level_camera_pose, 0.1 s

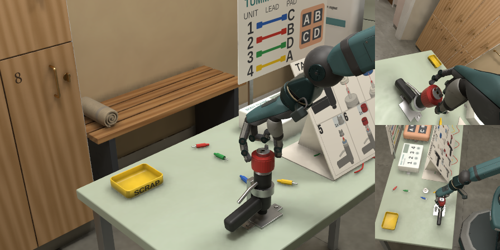R 130 546 959, 0 100 0, -81 0 58, 16, tips -8 26 123, 38 70 125, 6 43 70. Camera 704, -2 44 90, 100 5 0
R533637490500600500419500558016t500500500i500500500m500500500

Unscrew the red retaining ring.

R532637490500600500419500558030t516490501i484510500m500500499
